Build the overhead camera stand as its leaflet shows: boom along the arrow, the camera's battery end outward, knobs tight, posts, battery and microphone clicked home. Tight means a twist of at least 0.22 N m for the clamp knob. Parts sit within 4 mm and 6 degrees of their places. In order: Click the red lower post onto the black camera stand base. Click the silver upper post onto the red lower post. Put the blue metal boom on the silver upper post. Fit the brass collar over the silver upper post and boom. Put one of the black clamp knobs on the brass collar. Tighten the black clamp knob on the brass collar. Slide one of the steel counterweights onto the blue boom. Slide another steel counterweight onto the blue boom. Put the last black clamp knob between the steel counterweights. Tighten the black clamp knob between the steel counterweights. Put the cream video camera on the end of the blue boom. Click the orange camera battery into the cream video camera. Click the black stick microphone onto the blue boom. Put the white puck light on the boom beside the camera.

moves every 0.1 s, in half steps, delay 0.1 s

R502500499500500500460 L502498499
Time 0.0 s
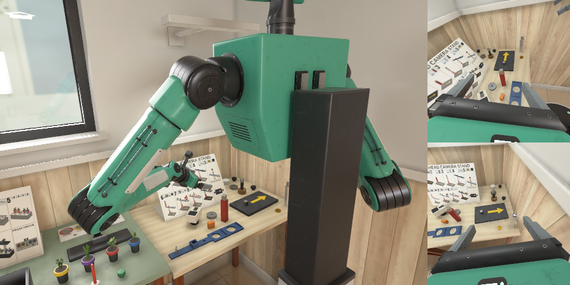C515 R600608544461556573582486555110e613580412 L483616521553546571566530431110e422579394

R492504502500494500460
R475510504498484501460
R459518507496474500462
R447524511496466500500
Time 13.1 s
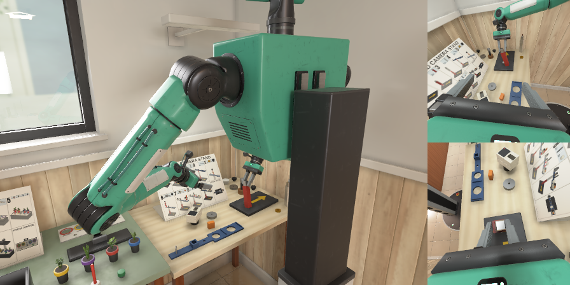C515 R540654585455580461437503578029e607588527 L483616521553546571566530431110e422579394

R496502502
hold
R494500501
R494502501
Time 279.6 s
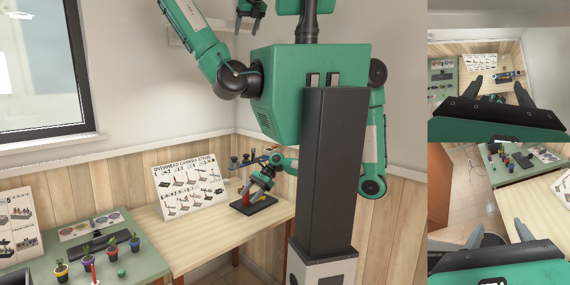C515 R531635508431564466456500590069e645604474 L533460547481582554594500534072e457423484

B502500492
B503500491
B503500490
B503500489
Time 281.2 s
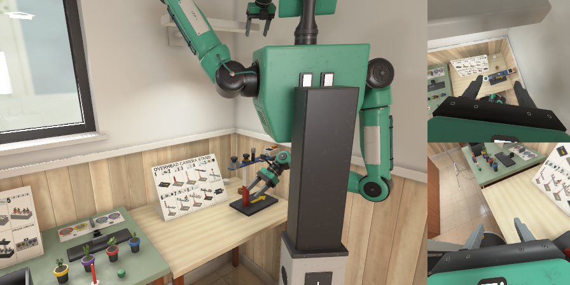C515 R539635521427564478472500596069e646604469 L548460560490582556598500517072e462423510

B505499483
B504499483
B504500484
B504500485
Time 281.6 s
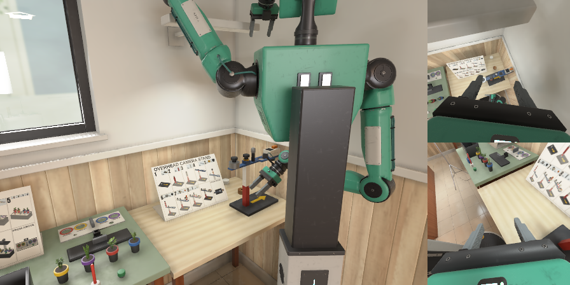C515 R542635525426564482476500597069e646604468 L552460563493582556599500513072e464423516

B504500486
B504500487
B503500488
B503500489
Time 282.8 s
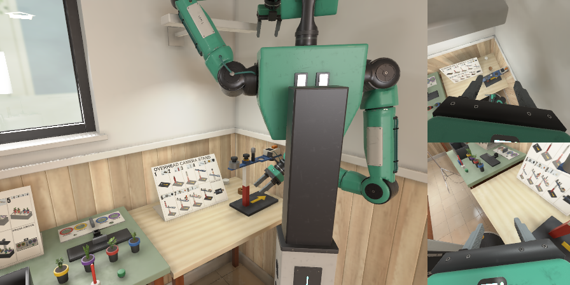C515 R547635531424564488485500599069e646604465 L561460568498582557600500504072e469423529

hold
hold
hold
hold
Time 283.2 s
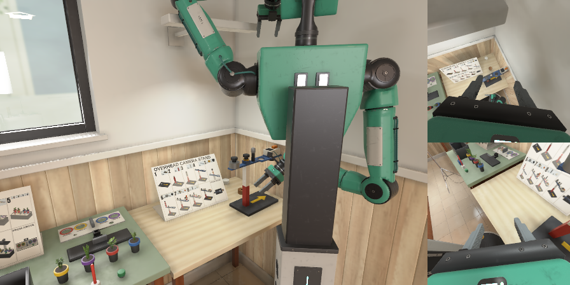C515 R547635530424564488485500599069e646604465 L560460568498582557600500504072e469423529

hold
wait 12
B500500499
B501500498
hold
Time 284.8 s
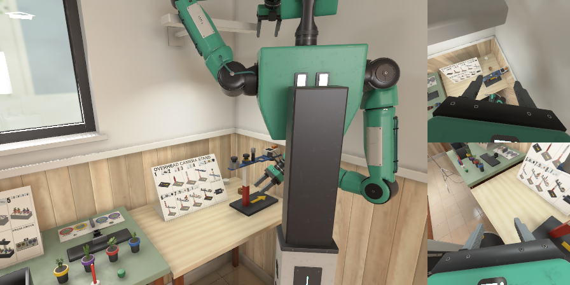C515 R547635531424564488485500599069e646604465 L561460568498582557600500504072e469423529

hold
hold
hold
hold
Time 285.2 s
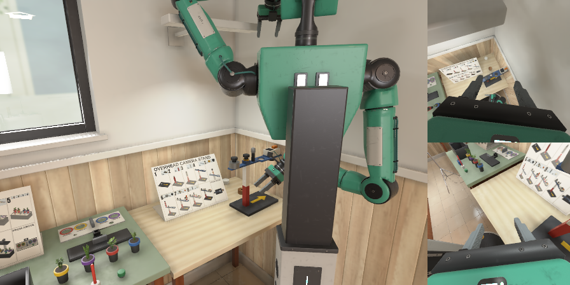C515 R547635531424564488485500599069e646604465 L561460568498582557600500504072e469423529

hold
hold
hold
hold
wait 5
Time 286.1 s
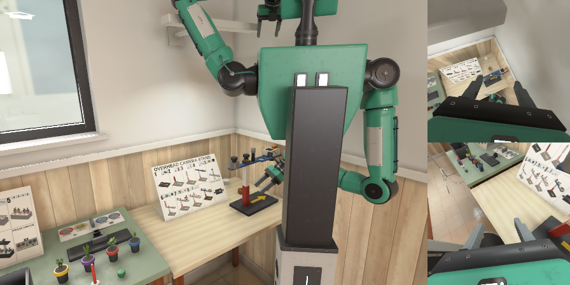C515 R547635531424564488485500599069e646604465 L561460568498582557600500504072e469423529

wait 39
L512520492e508504521
L522542486e517510543
L533564481e527516562
L537580490e539508554
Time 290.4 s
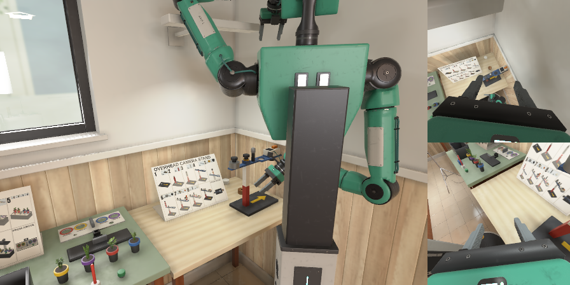C515 R547635529424564489485500599069e646604465 L564465564498582557600500504072e471425535

L500502513
hold
hold
L496502509
hold
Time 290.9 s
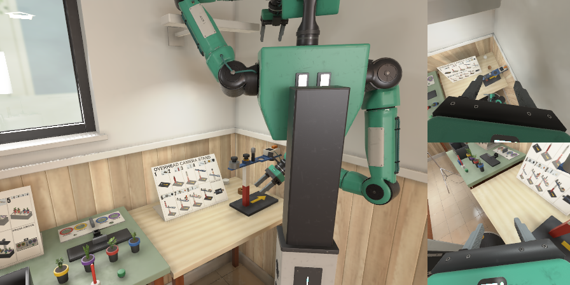C515 R547635530424564489485500599069e646604465 L564465565498582557600500504072e472424535

L498502510
Le501492484
Le501488475
Le499490476
hold
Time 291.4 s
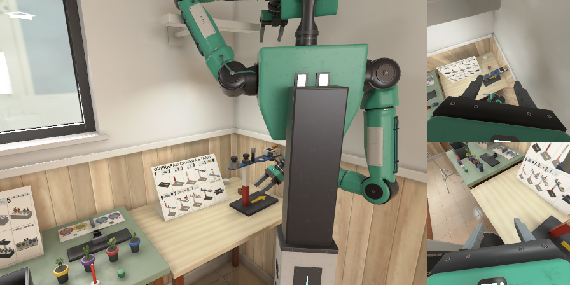C515 R547635531424564488485500599069e646604465 L564466567498582557600500504072e472423532

hold
hold
hold
B498500501
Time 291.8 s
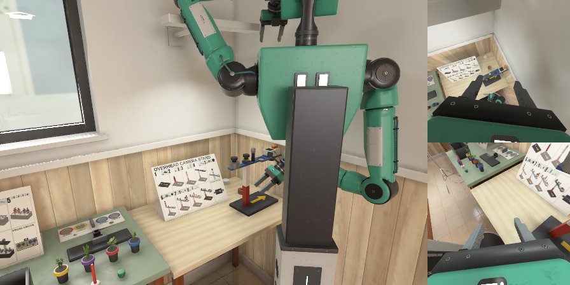C515 R547635531424564488485500599069e646604465 L564466566498582557600500504072e472423530

B490497507
B477493516
B463490525
B452487532
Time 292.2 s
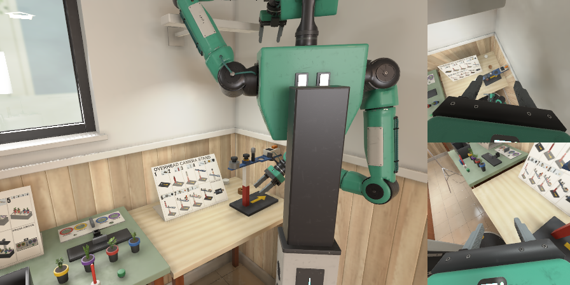C515 R546636525425564485482501598069e648604458 L561467562496583556600499507072e471422516

B446484537
B444484538
B448485535
B456487530
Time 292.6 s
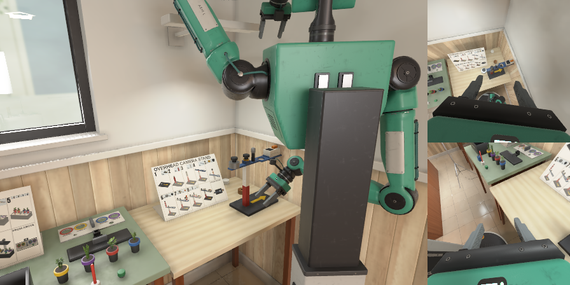C515 R545635498426564479472500596069e652604446 L557465535491582557599499517072e471422489

B467490523
B480495514
hold
hold
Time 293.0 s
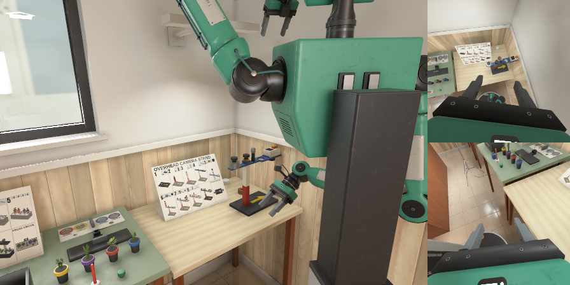C515 R547635481428564474466500594069e656604437 L556465518487582556597500524072e472423466

hold
hold
hold
hold
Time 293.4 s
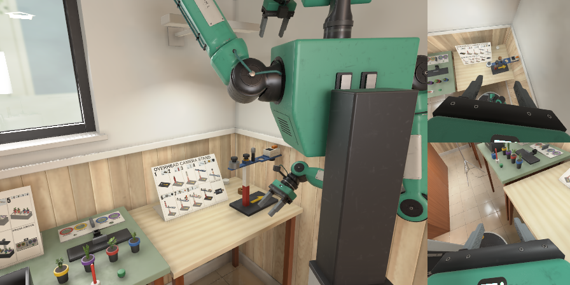C515 R546635483428564473466501594069e656604437 L555466522487583555597500524072e472423466

hold
hold
hold
hold
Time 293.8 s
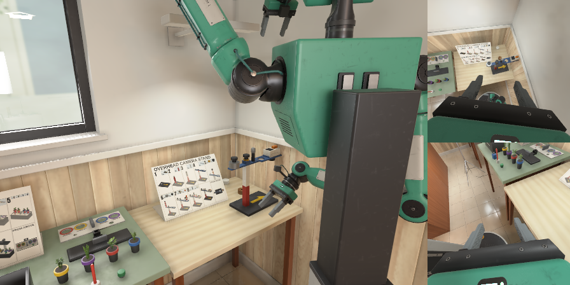C515 R546635482428564474466500594069e656604437 L556466520487582555597500524072e472423466

L486522498496510500500e468530530
L469548496493520499500e433568559
L449570501487526497500e414592560
L437580505486530498500
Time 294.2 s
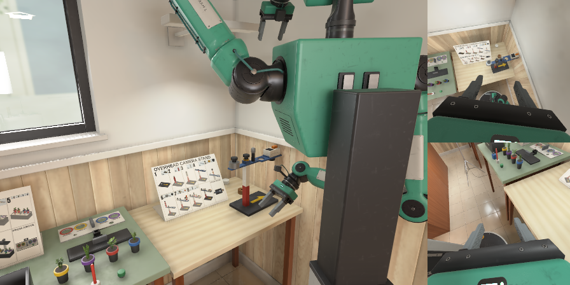C515 R547635482428564474466500594069e656604437 L553471520491584554599500516072e466429473

L437586503484532499500
L440586497484534499500
L444584495485534501500
L445584497486534503500
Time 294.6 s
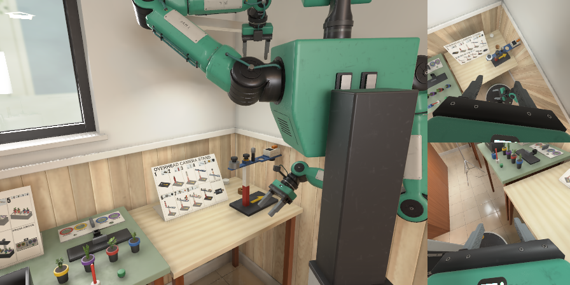C515 R546635482428564474466500594069e656604437 L538489522504590544600499492072e447451477

L442584500485534505500e442588474
L438584502485534505500e451582465
L437584500485532505500
L439584500486532507500
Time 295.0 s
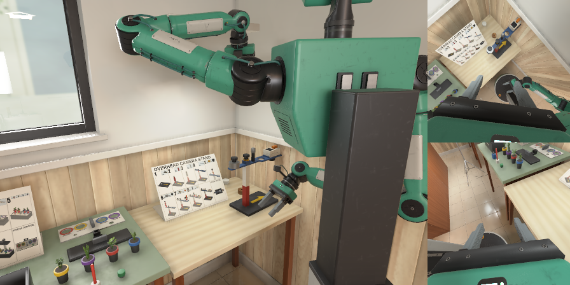C515 R546635482428564474466500594069e656604436 L523511522512595530593499464072e431475469

L439584500487534509500
L439582500487534509500
L437582500487534509500
L436582501488534511500
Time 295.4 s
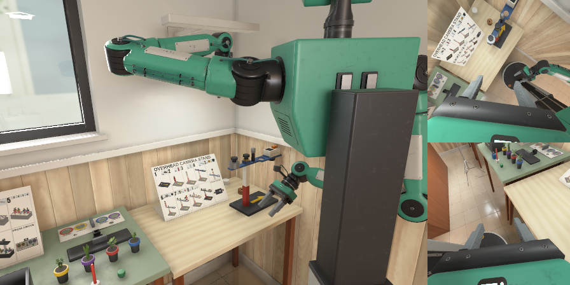C515 R546635482428564474466500594069e656604436 L511527523513598518583499444072e426486463

L436582501488532513500
L436582501490532512500e494528474
L436582501490534512500
L437578500491532513500
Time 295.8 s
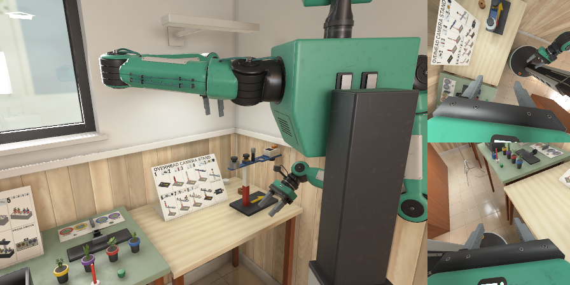C515 R546635482428564474466500594069e656604436 L496546524508599506567499426072e424495457

L446568500493528513500
L458550501496522509500
L478526500498512505500
hold
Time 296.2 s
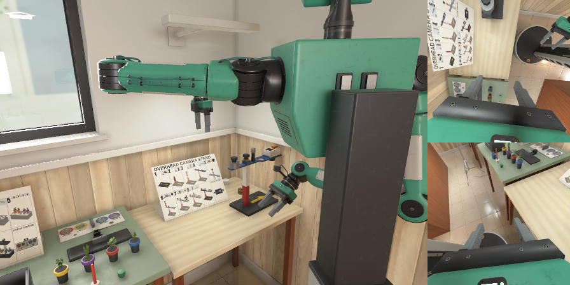C515 R546635482428564474466500594069e656604436 L484561525501600500549499413072e423500454

hold
hold
L504498498
hold
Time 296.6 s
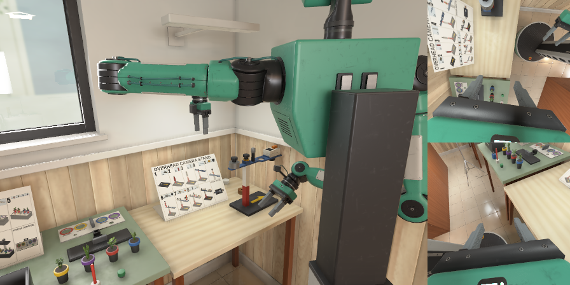C515 R546635482428564474466500594069e656604436 L483562525500600500548500412072e423500454

L502498499
L503498501
hold
hold
hold
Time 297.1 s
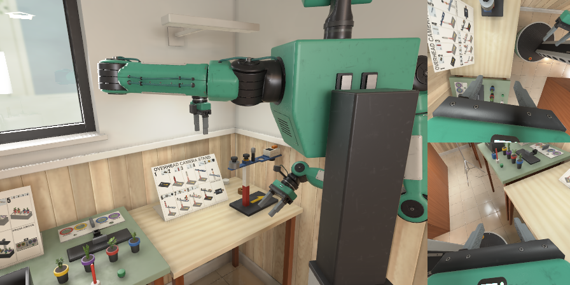C515 R546635482428564474466500594069e656604437 L483562525500600500548500412072e423500454

hold
Le501506502
Le498518501
hold
Le498518501
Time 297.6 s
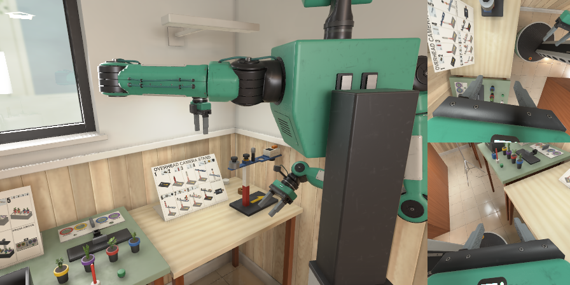C515 R546635482428564474466500594069e656605437 L483562525500600499548500412072e423502454

Le498522501
Re498500501 L501498497e500522500
Re499498503 L501496497e500520500
Le499518503
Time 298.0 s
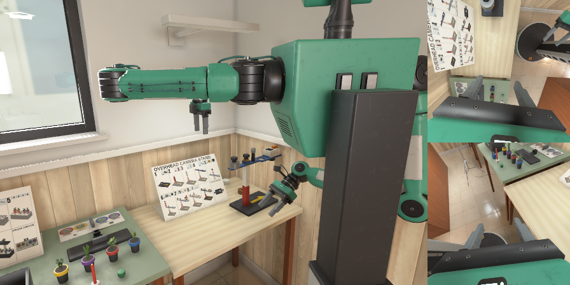C515 R546635482428564474466500594069e656604436 L483562525500600500548500412072e423506454

Le500518504
Re499500503 L504496498501500502500e501522502
Le501530502
L501500497e503526501
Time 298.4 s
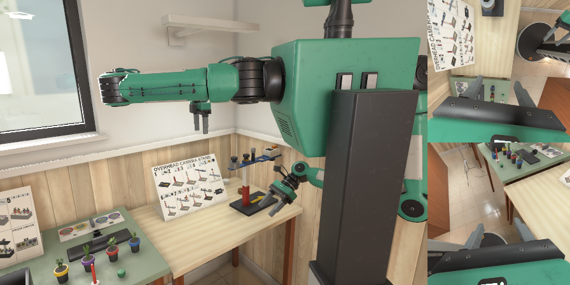C515 R546635482428564474466500594069e656604437 L483562525500600500548500412072e423509454

Le504522503
Le504524503
Le504526503
Le504528503
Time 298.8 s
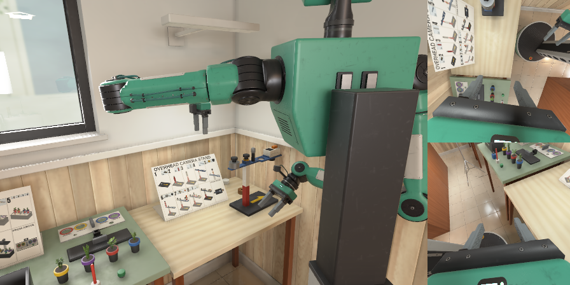C515 R546635482428564474466500594069e656604437 L483562525500600500548500412072e423514454

Le504524503
Le504526503
L504496498e507534505
Le507536505
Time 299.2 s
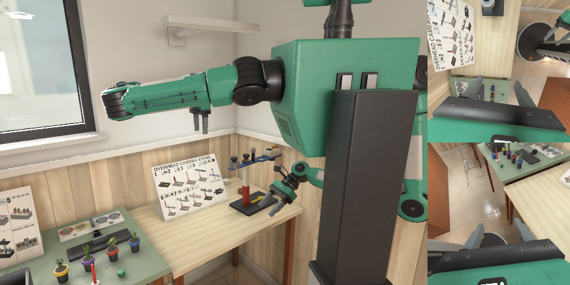C515 R546635482428564474466500594069e656604437 L483562525500600500548500412072e424520454

Le510540506
Le510540506
hold
hold
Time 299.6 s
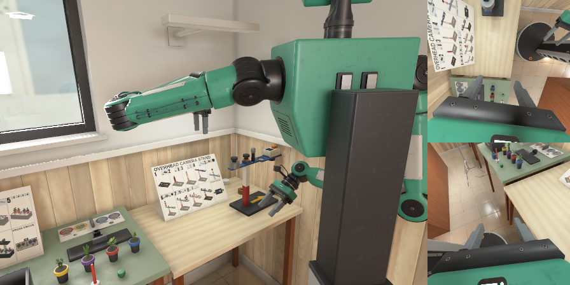C515 R546635482428564474466500594069e656604437 L483562525501600500548499412072e426528455

hold
hold
B502501496
B508502486
B515504474
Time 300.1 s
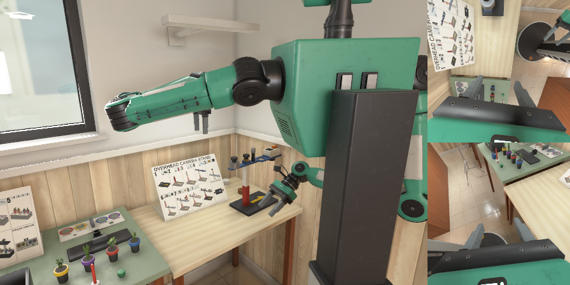C515 R546635482428564474467500594069e656604437 L484562526500600500548500412072e426529460

R502500504 B522506462
B529508451
B535509441
B539510434
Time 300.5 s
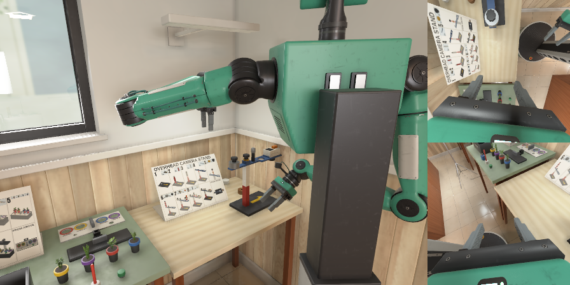C515 R549635495426564482477500597069e653604438 L491562545500600500538500408072e427529482

B542510428
B544510425
B545511423
B544511424
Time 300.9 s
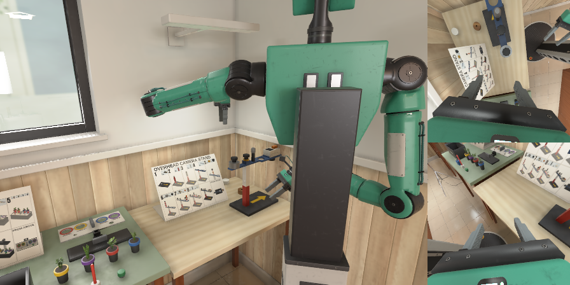C515 R558635519424564498498500600069e649604441 L512562580500600500518500402072e436529533

B543510427
B540509433
L502496495501500502500 B535509440
B529508449
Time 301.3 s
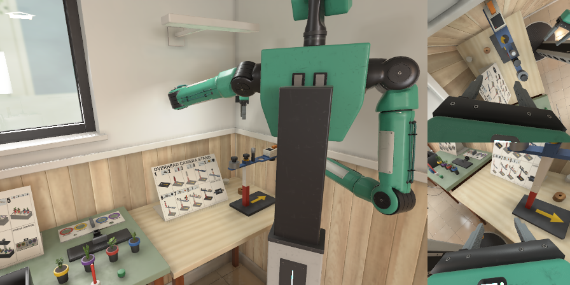C515 R575635543425564516522500598069e644604446 L546562614500600499494499400072e463529590

B523506460
B517505471
B509503484
hold
